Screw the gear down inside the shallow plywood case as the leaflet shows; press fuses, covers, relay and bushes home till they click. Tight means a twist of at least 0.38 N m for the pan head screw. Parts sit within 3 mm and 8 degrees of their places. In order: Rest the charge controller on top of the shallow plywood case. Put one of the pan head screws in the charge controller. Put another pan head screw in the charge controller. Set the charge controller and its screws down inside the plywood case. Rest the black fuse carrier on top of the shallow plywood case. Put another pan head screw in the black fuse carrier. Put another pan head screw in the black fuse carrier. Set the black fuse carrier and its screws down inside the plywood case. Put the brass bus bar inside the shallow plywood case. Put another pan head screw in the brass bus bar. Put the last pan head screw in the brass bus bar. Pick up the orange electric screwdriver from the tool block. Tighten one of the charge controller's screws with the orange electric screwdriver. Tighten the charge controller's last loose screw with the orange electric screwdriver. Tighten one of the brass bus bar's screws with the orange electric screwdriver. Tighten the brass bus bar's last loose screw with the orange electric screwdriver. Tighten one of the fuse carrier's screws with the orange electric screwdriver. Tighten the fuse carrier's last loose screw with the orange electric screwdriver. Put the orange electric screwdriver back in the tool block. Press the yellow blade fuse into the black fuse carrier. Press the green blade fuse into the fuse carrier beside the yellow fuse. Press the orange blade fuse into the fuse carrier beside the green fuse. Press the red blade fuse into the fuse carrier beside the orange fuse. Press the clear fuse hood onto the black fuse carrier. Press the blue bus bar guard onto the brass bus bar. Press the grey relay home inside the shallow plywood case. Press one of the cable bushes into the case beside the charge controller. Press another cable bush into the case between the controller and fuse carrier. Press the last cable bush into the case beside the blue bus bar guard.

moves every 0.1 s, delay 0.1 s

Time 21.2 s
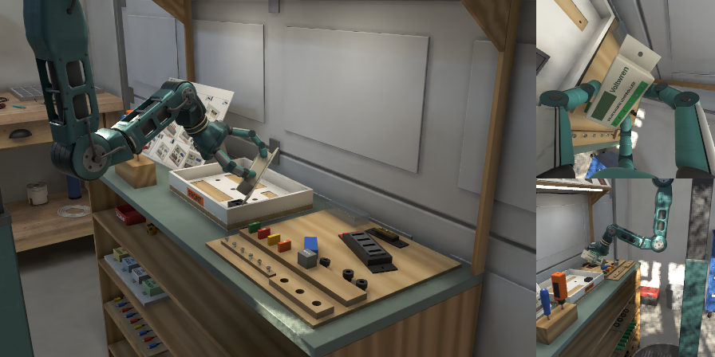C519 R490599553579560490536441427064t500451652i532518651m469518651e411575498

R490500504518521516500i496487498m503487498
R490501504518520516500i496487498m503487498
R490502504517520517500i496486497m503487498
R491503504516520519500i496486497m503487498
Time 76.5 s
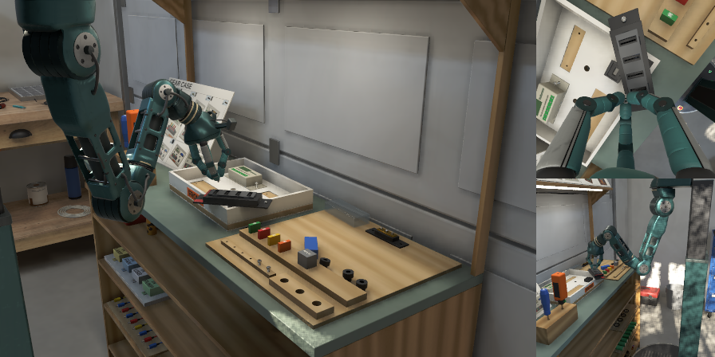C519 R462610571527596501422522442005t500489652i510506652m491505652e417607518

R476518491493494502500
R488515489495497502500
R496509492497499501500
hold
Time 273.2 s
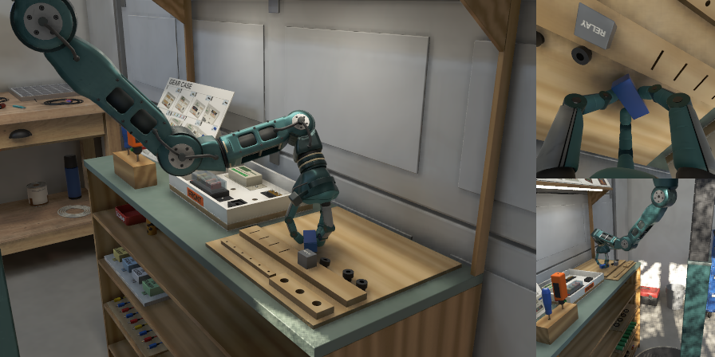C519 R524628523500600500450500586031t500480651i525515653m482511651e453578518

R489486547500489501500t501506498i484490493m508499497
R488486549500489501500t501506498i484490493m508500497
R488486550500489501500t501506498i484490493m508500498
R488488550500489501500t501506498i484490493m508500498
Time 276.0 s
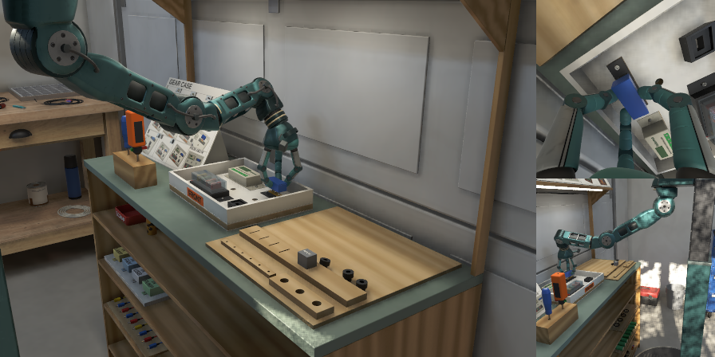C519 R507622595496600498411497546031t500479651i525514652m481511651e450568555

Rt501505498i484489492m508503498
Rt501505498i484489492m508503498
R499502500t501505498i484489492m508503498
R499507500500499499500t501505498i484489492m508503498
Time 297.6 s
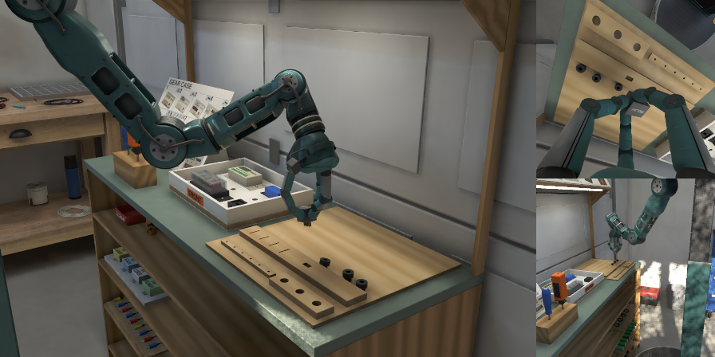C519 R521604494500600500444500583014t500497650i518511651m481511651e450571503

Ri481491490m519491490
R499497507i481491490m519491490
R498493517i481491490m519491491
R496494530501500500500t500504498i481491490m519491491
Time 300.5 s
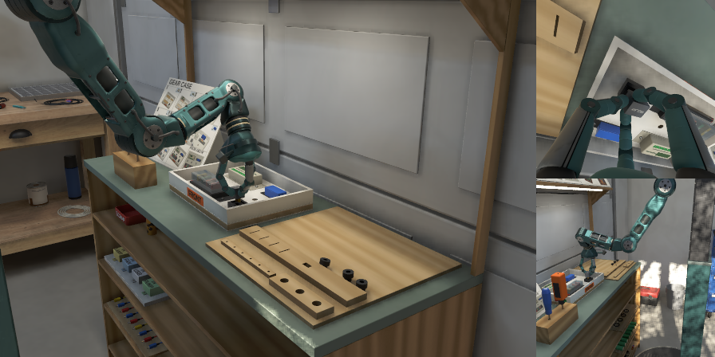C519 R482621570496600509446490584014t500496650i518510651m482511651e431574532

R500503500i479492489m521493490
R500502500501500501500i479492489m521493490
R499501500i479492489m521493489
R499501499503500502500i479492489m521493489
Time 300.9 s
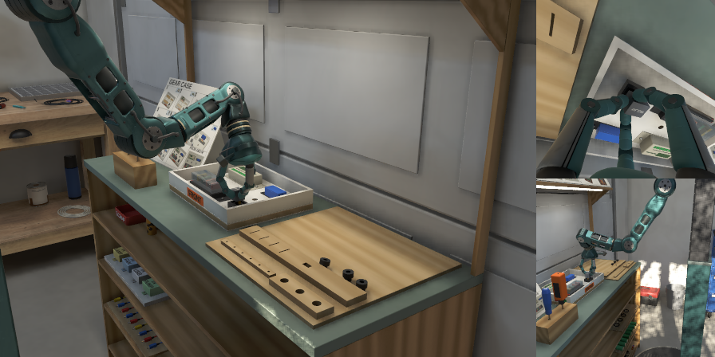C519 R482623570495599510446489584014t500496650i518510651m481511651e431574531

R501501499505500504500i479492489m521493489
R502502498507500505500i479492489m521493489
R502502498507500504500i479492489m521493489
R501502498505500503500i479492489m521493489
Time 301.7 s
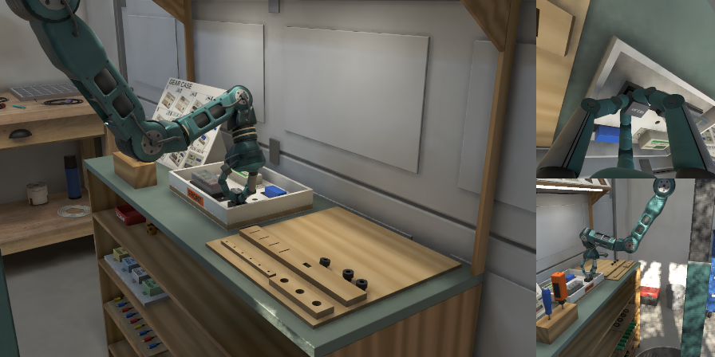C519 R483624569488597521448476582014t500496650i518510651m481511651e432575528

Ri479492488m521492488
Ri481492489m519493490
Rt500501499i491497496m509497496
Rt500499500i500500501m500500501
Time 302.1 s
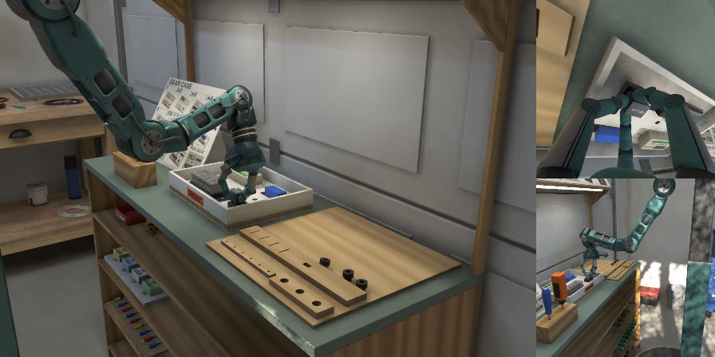C519 R483624569488597521448476582014t500496650i518511651m481511651e432575528

Ri501500500m499500500
Rt500498500i501501500m499501500
Rt500497500i501501499m499501499
Rt500496500i503502499m497502499
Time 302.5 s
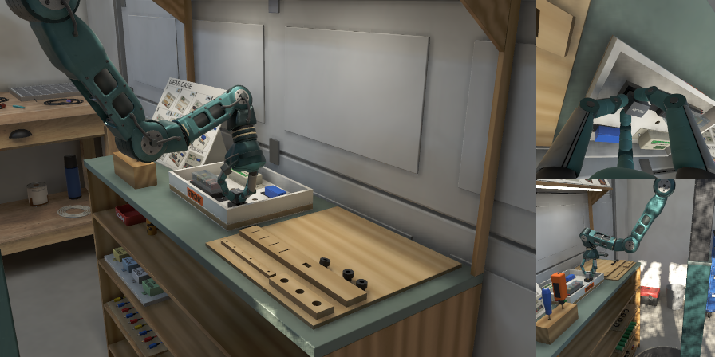C519 R483624569488597521448476582019t500494650i520512651m479512651e432575528

Rt500485501i508505500m492505500
Rt500483502i508504501m492504501
Rt500486502i504502502m496503502
Rt500493501i500500501m500500501
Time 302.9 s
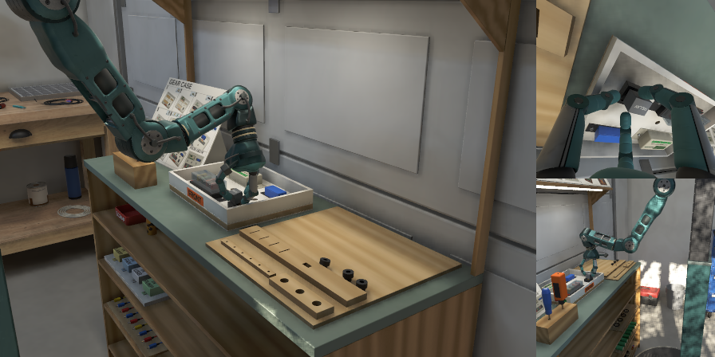C519 R482624569488597521448476582041t500477652i528516652m472516652e432575528

R500496500m503499501
R500492500m504498500
R501489500t500499500i499499500m504498500
R500488500i498499500m504498500
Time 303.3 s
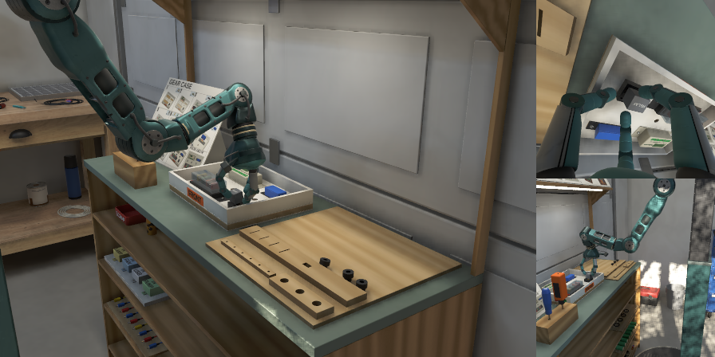C519 R483621569488597521448476582040t500475652i527515652m475514652e433575528

R498489504496495497500i497498500
R495491509491488493500i499500500m501500500
R494493512488483491500t500506500i495497500m505497500
R493494512487483490500t500511500i491495500m509495500
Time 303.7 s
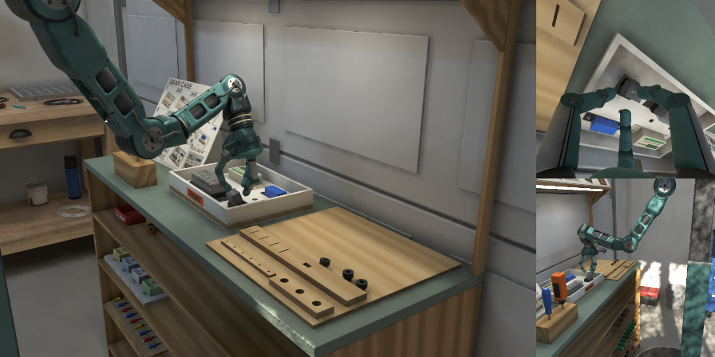C519 R481617572494599509434489575035t500475652i524514652m478513652e431574532

R495495509491488493500t500511500i490494500m510494500
Ri489494500m509495500
R500500500500499499500t500504500i495497500m505497500
Rt500503501i495497500m504498500
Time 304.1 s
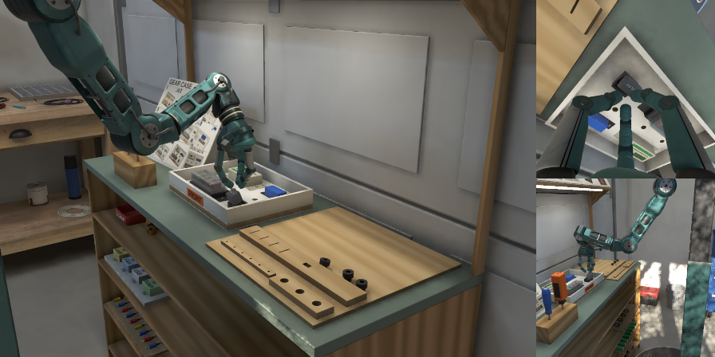C519 R480616574500600500426500567011t500486652i513507653m488507653e428574535

R500500499500500500500t500503499i496498498m504498498
Rt500501500i499499500m501499500
Ri499499500
hold
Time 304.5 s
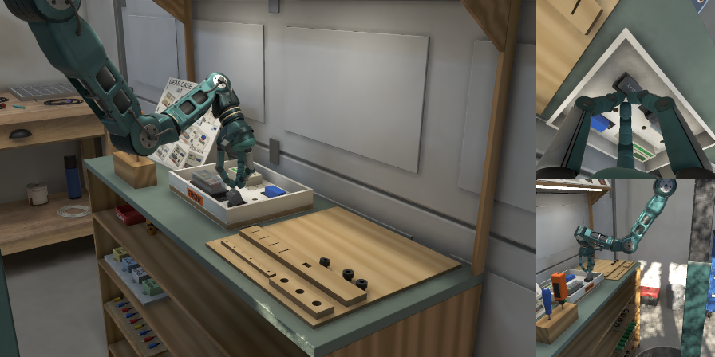C519 R480616574500600500426500567006t500489652i511506652m490506653e428574535

R500500500t500501500m501499500
R497501498502500496500t500505500i496497500m505497500
R493502496506500490500
R490502495508500486500t500505500i495497500m505497500
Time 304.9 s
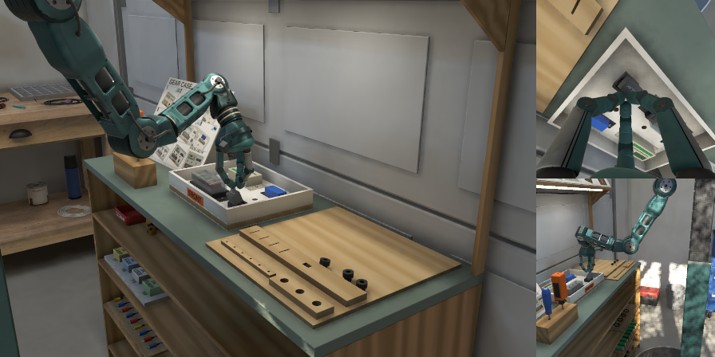C519 R479616573507600504426502568001t500491653i508505653m493504653e424577531

R490502495508500485500t500502499i497498498m504498498
R491503494508500485500t500505498i494496497m507496496
R491503495509500485500m507496496
R494502497506500489500t500506498
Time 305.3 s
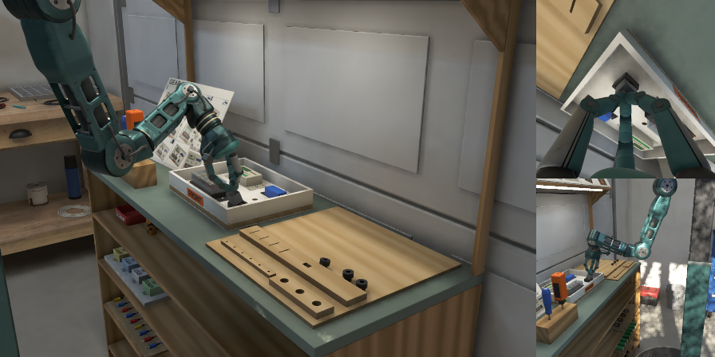C519 R475617571529594517428510568000t500492653i507504653m493504653e413583520

hold
R500502500
R502505501
R502506501m507496496
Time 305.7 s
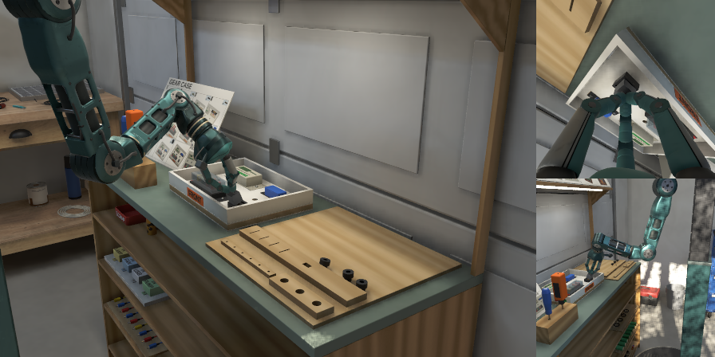C519 R475618571533593518428512569000t500493653i507504653m493504654e412584518

R502504501
R501504500500500501500
R502505500499500502500t500505497
R503504501497500505500t500504497
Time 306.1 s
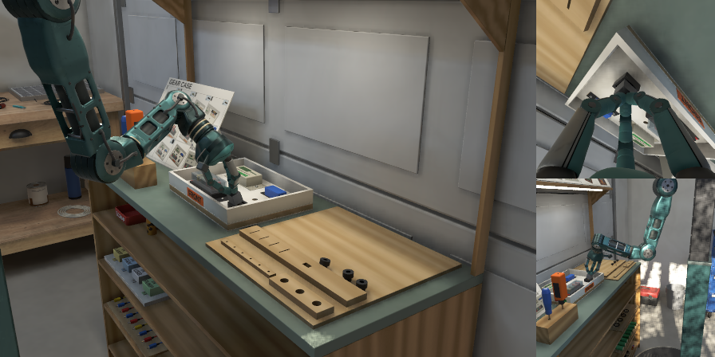C519 R476619571532593519428511569000t500493653i507504653m493504653e412584518

R505503502495500509500
R506503503494500511500m506496497
R507503503493500511500
R506502503493500512500
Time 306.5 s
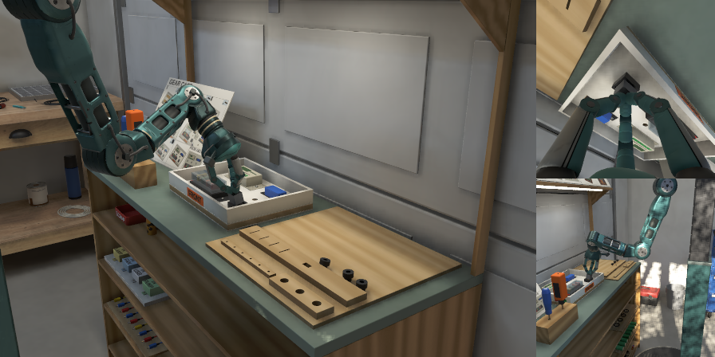C519 R478619572519597511427507568000t500492653i507504653m493504653e418581525

R506502503493500512500
R506502503493500511500i495497497
R506502503493500511500
R504502501495500508500
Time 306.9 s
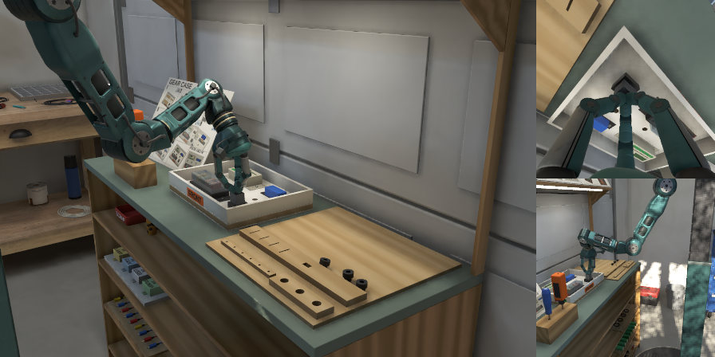C519 R480619574503600502426501568000t500492653i507504653m494504653e426575533

R502502500
Rt500504498
hold
hold
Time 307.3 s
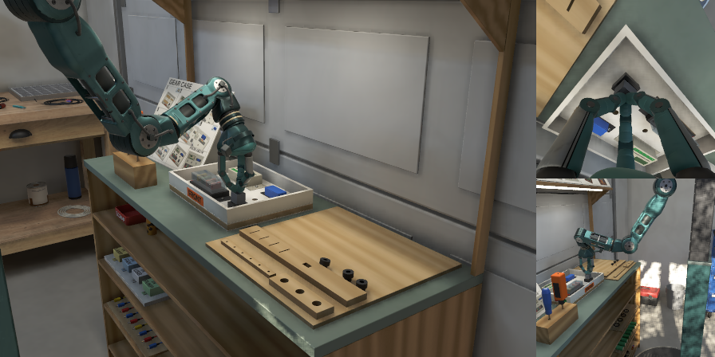C519 R480619574500600500426500568000t500492653i507504653m494504653e428574534

R500504499
R500506499m505497497
R500508499
R499510499
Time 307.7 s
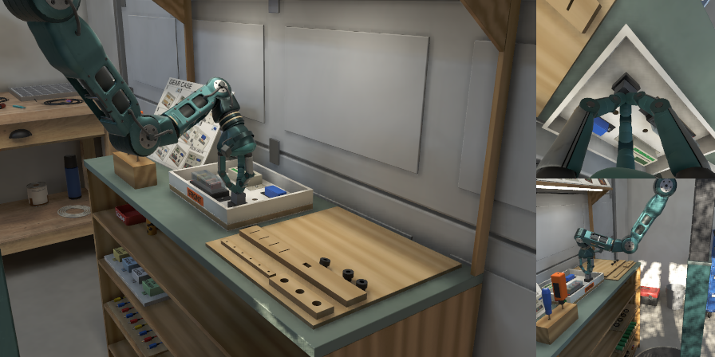C519 R480619574500600500426500568000t500492653i507504653m494504653e428574534

R500511499m506496497
R500513499t500509496i489494494m512493494
R501511499t500512494i485491491m516491490
R501513499
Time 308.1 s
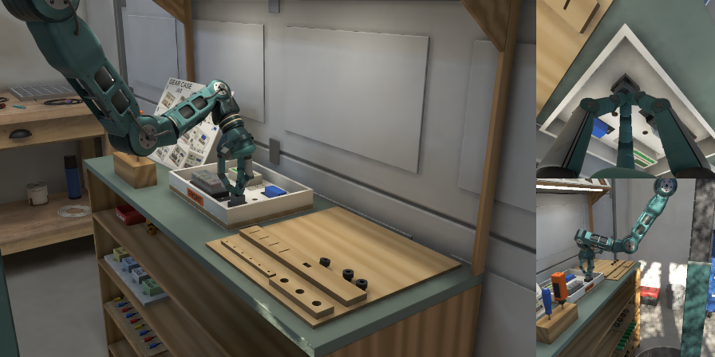C519 R480620574501600501426500568000t500493652i506504652m494503653e428574534

hold
R501513499t500512494
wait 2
R501507499
R501500499
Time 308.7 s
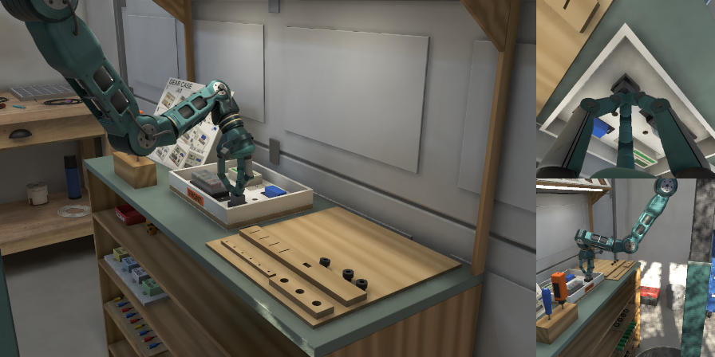C519 R480621574501600501426500568000t500493652i506504652m494503652e428574534

R503493497499501501500t500505496i492495494m508495494
R506487492500502500500t500492499i505503498m495503498
R512489479500506500500t500484500i514508500m486508500
R519497468500510500500t500484501i514508501m486508501
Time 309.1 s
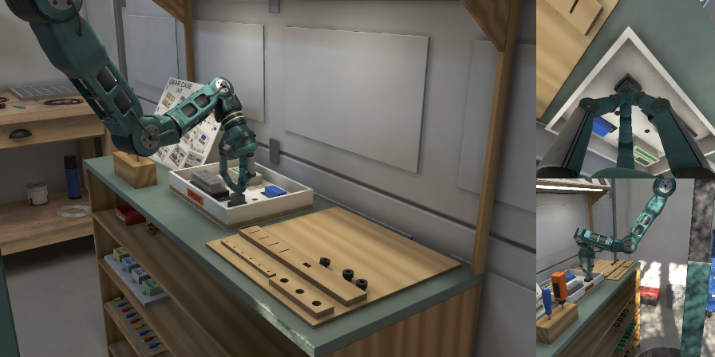C519 R482617572500600500428500569002t500489651i508505651m492504651e429574533

R525503461500512500500
R529505459500513500500
R530505458500513500500m498501500
R529505458500513500500
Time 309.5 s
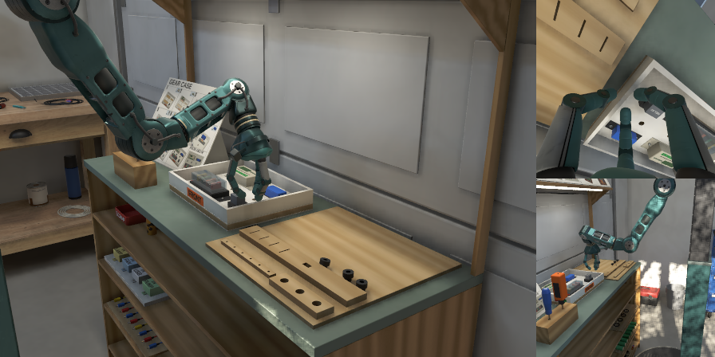C519 R493618555500600500442499581031t500476653i521512653m480512653e435575526

R528505458499513500500
R528506458499513500500
R528506458500513499500
R529506458500513499500
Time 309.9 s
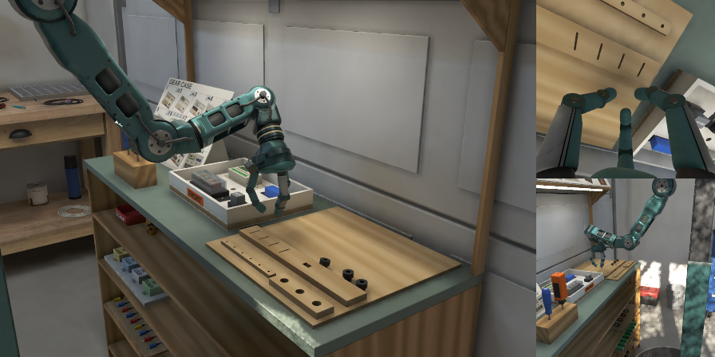C519 R506621536499600500459499591032t500475653i521512653m479512653e443573520

R528507458499513500500
R528506457499513500500
R528506458500513499500
R528506459500513499500
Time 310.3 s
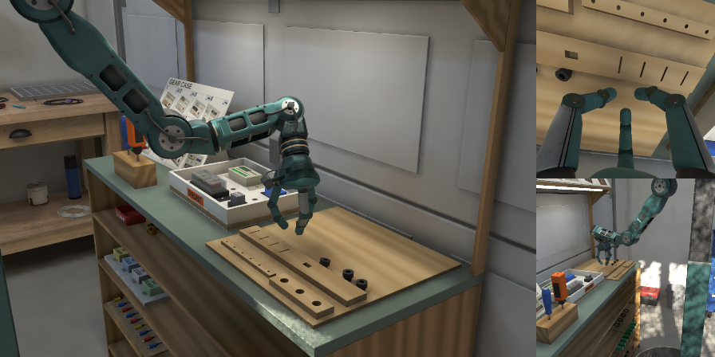C519 R518624518499600500478499597032t500475653i521512653m479512653e453567514

R525506463499512499500
R521505468499510500500
R516504475500508500500
R512502482500506499500
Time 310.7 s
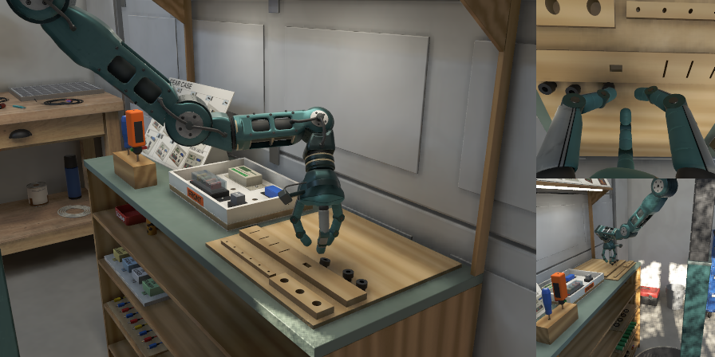C519 R528626503499600500494500600032t500475653i521512653m479512653e464558509

R506501491
hold
hold
hold
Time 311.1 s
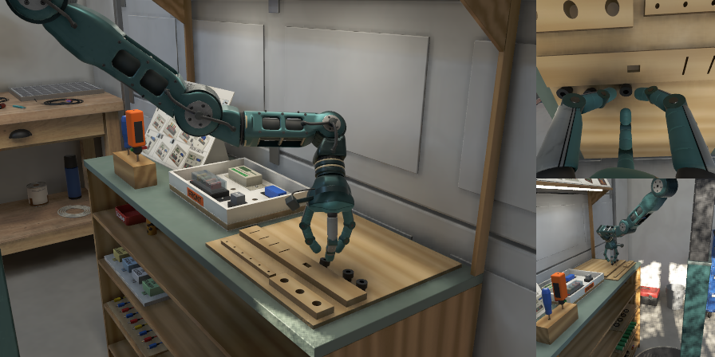C519 R531627499500600500498500600032t500475653i521512653m479512653e466556508

R501500500500495502500t500499500i501501500m499501500
R501500500500489504500
R501500500501484505500
R500500501501480506500
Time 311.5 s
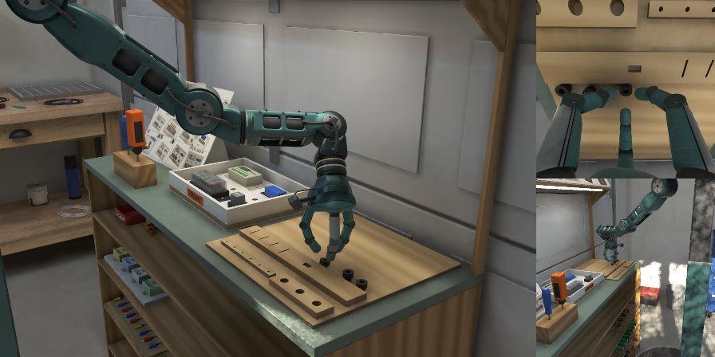C519 R531626499496600500487499599033t500475653i522513653m478512653e467555508

R501500501500476507500
R501500501499474508500
R501500501499474508500
R501500501498475508500
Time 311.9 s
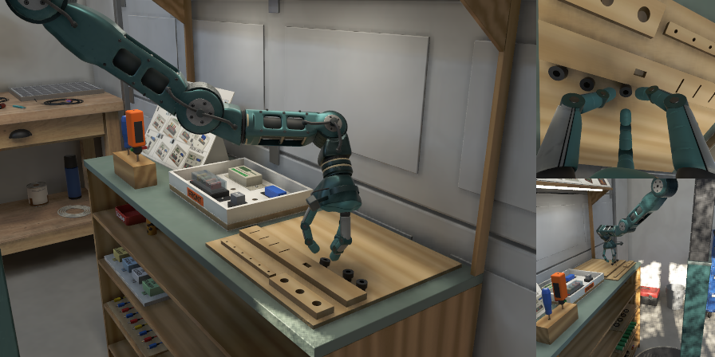C519 R531627499485599497453496588034t500475653i522513653m478513653e467554508

R501500501498477507500
R501500501498480505500
R500500501498485504500
R500500501498489503500
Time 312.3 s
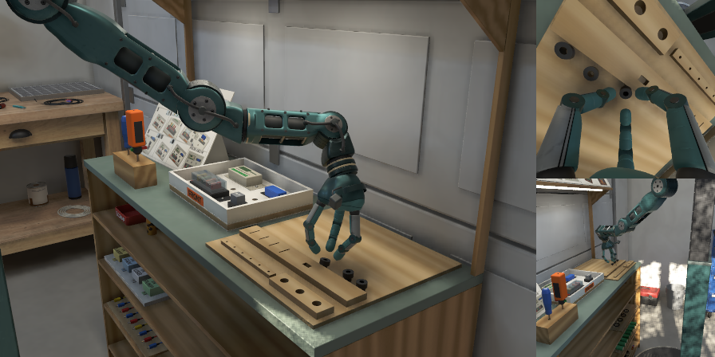C519 R531627500478597488428492569034t500475653i522513653m478513653e467554509

R500500500499494501500
hold
hold
hold
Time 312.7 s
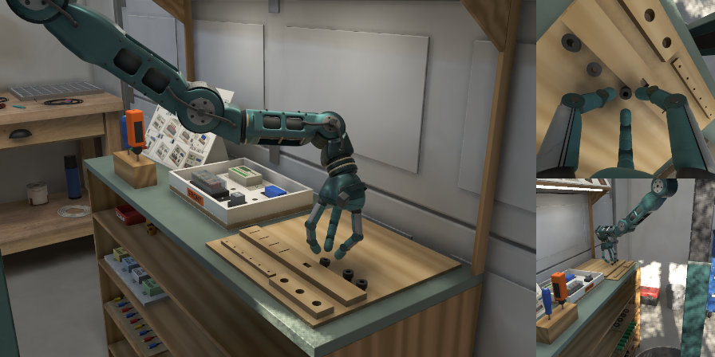C519 R531626500477596484423492563034t500475653i522513653m478513653e467555510

R499506499
R497512498t500503500i497498500m503498500
R497512498t500506500i495497500m505497500
R498510498
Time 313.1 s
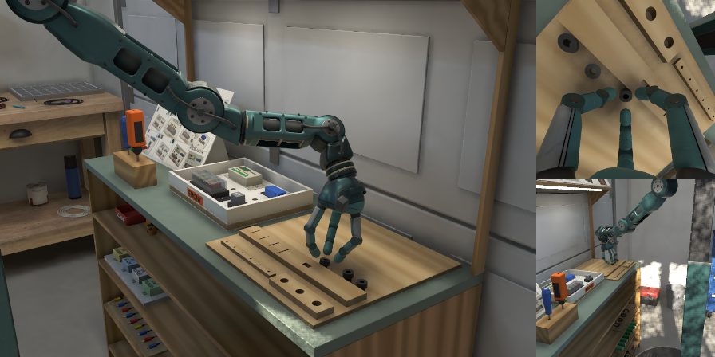C519 R530630499477596485423492563031t500476653i521512653m479512653e467555509

R499505499t500506500i495497500m505497500
Rt500503499i496498498m504498498
Rt500509496i489493494m511493494
Rt500502499i497498499m503498499
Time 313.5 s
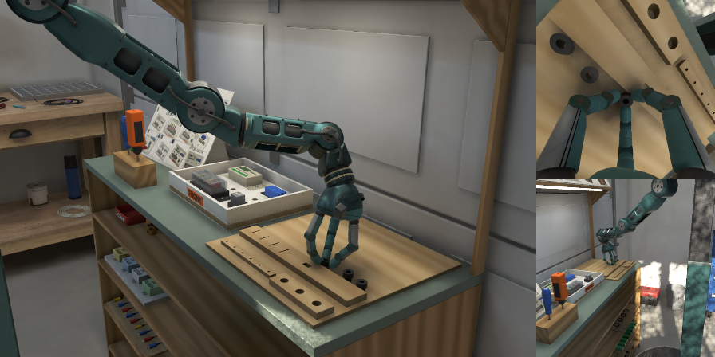C519 R530632499477596485423492564019t500482652i515509652m485509652e467555509

Rt500508497i491495496m509495496
Rt500513494i483490491m517490491
Rt500518491i478487486m522487486
Rt500516492i479488487m520488487
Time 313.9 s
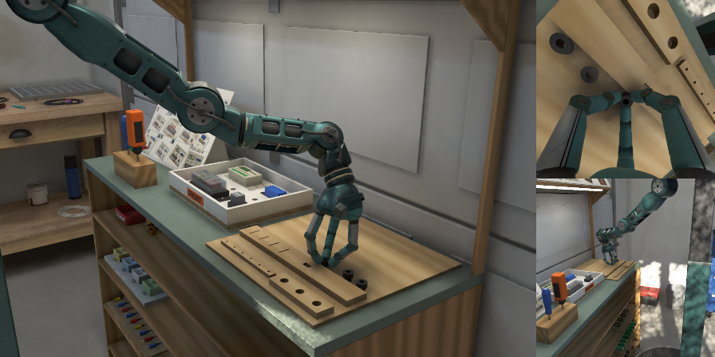C519 R530632499477596485423492564015t500484652i514508652m486508652e467555509

R499499501t500514493i481489489m517490489
R499491504t500512494i483490490m516491491
R498483510t500511495i484490491m515492492
R492481522501499500500i484491491m514492492
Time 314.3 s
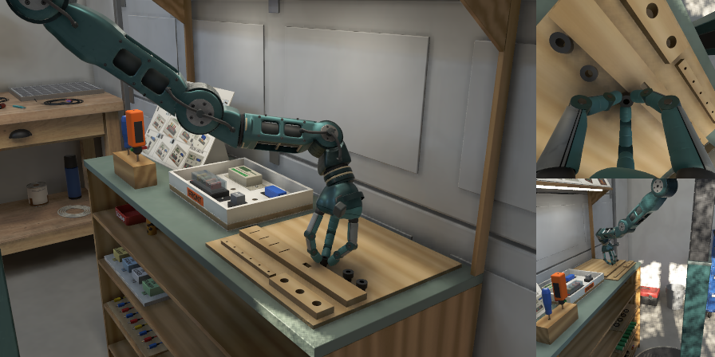C519 R529629500478596485423492564015t500485651i515508652m487508651e465557510

R485483534501497500500t500510495
R479484542501496501500i486492492m513493493
R478483546501497501500t500509496i486492493m512494494
R477484547501497501500i487492493
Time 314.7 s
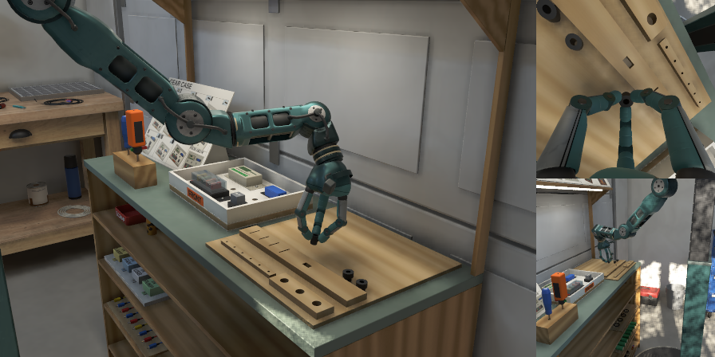C519 R523621515478596485421491560015t500485652i515508652m487508652e457563517

R477484546502496501500m512494494
R478484546502496502500t500508496i487493493m511494494
R478485546501497502500i488493493m511495494
R478485547501497501500i489493494m510495495
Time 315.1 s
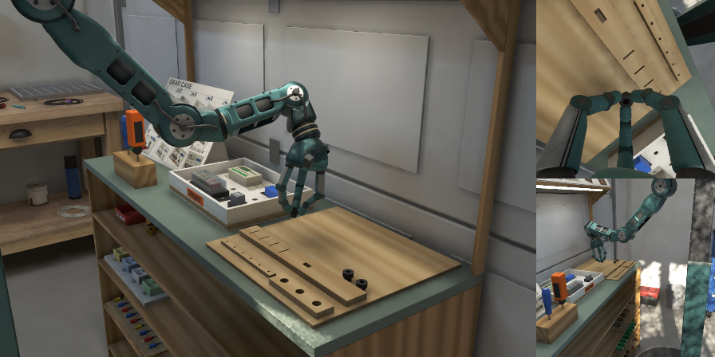C519 R513614535478597486417489555016t500484652i515509652m486508652e452565526

R478485547502496501500t500507497m510495495
R477485547502496501500t500508496i487492493m511495494
R477485547501497501500
R478485546501497501500
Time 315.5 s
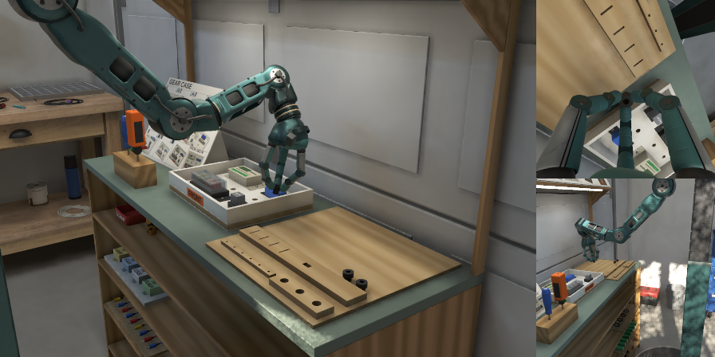C519 R503608555478597486415488551016t500484652i515508652m486508652e448563535

R478485547502496501500m512494494
R478485547502496501500t500510495i486491492m513494493
R477485547501496501500i485491492m514493493
R478485546501497501500m514493492
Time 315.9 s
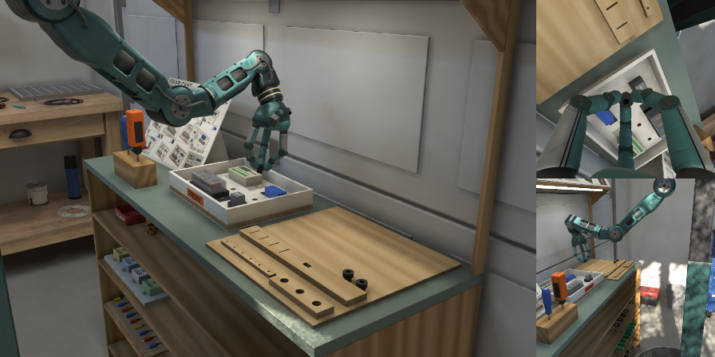C519 R493601576478597487412486546015t500484652i515508652m486508652e445557547

R478485547502497501500i484491491m514493492
R478486547502496501500m514493492
R478486545502496501500t500510495m514493492
R479486542501497501500t500511495i484490491m515493492
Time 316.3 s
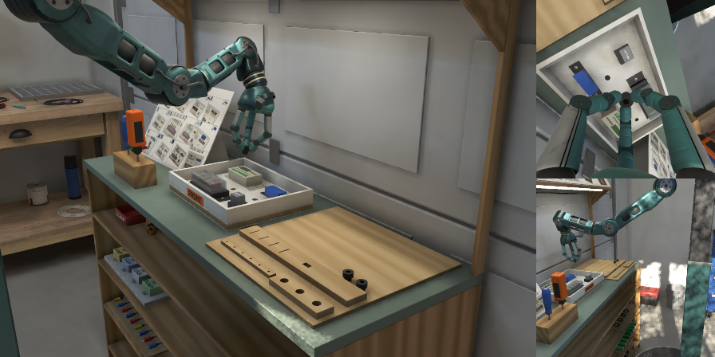C519 R483595596478597487410484540015t500484652i515508652m487508651e442546559

R482488537501497501500m515493492
R487491529m515493492
R491494520501499500500m515493492
R495497510501499500500t500510495i485491491m514494492
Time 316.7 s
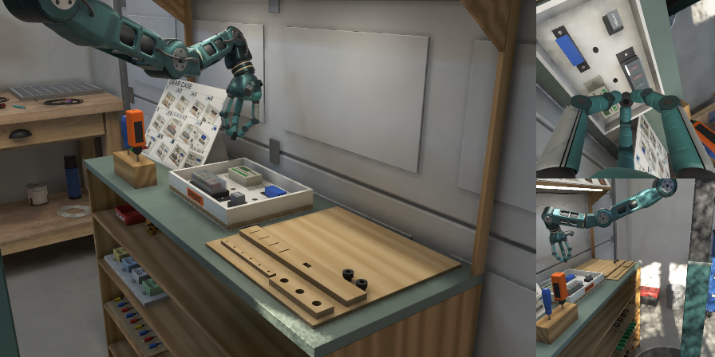C519 R476591611477596487409483537015t500485652i515508652m487508651e440534568

Rm514494493
Rm514494493
Ri484490491m514494493
Rm515494492
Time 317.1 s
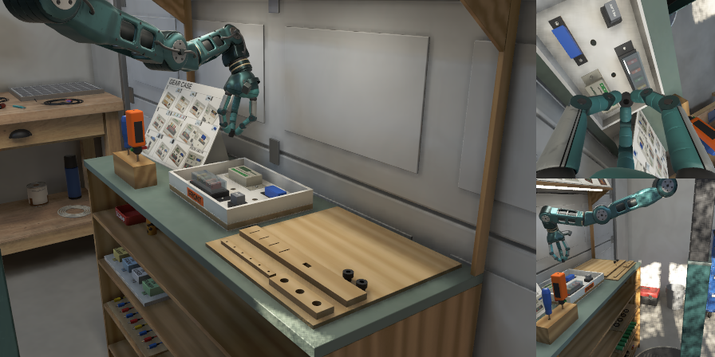C519 R476590612477597488408483536015t500485652i515508652m487508652e440533568

R500503500m515494492e500504500
R500509500i485491491m515494492e500510500
R500516500i485491491m514494492e500516500
R500521500i484490491m514494492e500520500
